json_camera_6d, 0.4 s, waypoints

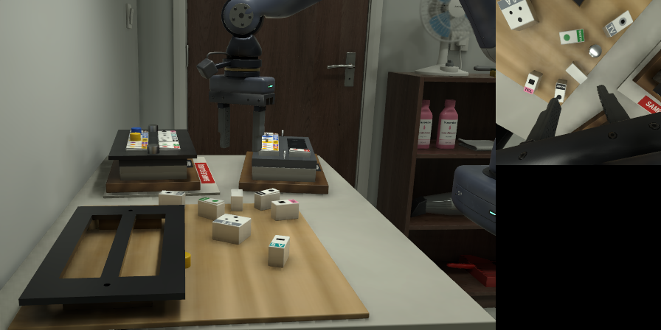R -13 -41 937, -2 97 23, -89 -13 44, 56. Base. Camera 308, 2 -97 -23
{"arm": {"position": [-0.013, -0.041, 0.937], "rotation": [-0.461, 0.196, -0.865, -0.887, -0.126, 0.444], "gripper": 0.056}, "base": [0.000, 0.000, 0.000]}

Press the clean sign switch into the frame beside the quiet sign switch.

{"arm": {"position": [-0.062, 0.003, 0.881], "rotation": [-0.603, 0.171, -0.779, -0.797, -0.157, 0.583], "gripper": 0.056}, "base": [0.000, 0.000, 0.000]}
